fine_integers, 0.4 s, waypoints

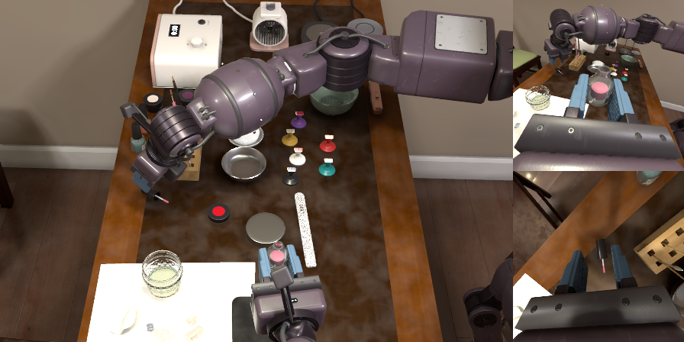R 1000 -126 70, 36 -24 -90, -54 -84 1, 36. L 768 169 217, 19 -98 0, -98 -19 -2, 30. Camera 806 760 1047, 0 -68 -73, -100 -2 2
100034,-12566,6970,28243,-8315,6346,3645,76802,16862,21664,13420,-11231,13629,2963

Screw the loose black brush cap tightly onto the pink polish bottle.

100000,-12619,2081,28085,-8738,6199,3645,76801,16849,21660,13416,-11231,13635,6
